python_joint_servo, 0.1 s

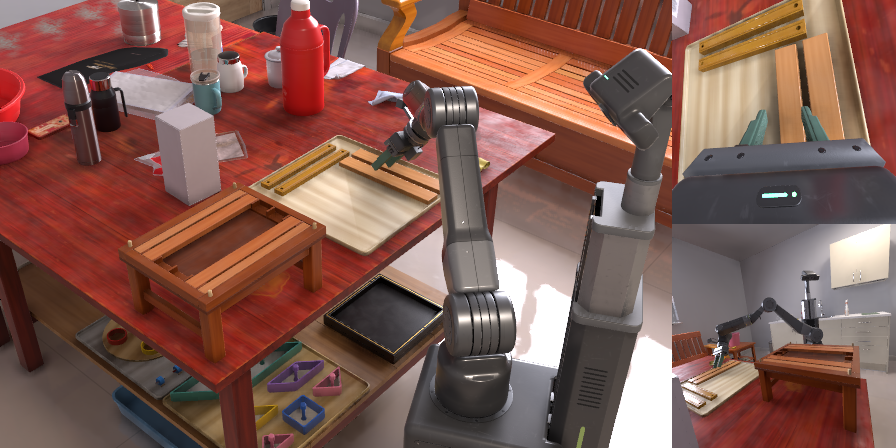R joints 68 58 45 39 64 128, 403 -651 56, 62 -4 -78, -40 -87 -28, 49. Torso joints 295. Base. Camera -37 1224 1201, 24 -79 -57, -96 -28 -1
arm.servo_j([1.188, 1.021, 0.781, 0.680, 1.113, 2.234])
arm.gripper.move(0.049)
torso.move(0.295)
base.move(0.000, 0.000, 0.000)

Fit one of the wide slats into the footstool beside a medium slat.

arm.servo_j([1.195, 1.036, 0.776, 0.699, 1.122, 2.225])
